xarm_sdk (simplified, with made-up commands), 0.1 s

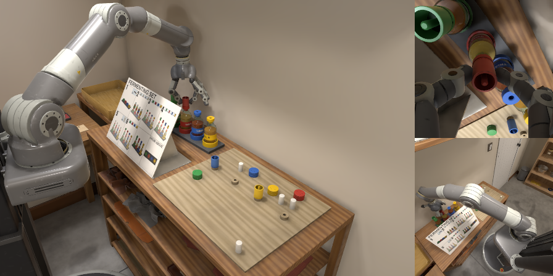R 647 412 180, 4 -1 -100, 91 -41 4, 25, tips 0 -25 175, 30 99 175, 0 23 178, -30 95 176. Base. Camera 140 -897 796, 37 78 -50, 91 -42 1
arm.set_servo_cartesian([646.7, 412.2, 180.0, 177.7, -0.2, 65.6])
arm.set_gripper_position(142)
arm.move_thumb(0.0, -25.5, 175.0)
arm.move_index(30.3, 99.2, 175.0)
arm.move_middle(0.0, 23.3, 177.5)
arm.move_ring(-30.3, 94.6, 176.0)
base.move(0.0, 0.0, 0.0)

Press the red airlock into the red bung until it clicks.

arm.set_servo_cartesian([646.7, 412.1, 179.1, 177.7, 0.2, 66.0])
arm.set_gripper_position(162)
arm.move_thumb(0.0, -27.9, 174.9)
arm.move_index(30.3, 99.5, 174.7)
arm.move_middle(0.0, 25.9, 177.4)
arm.move_ring(-30.3, 95.4, 176.0)
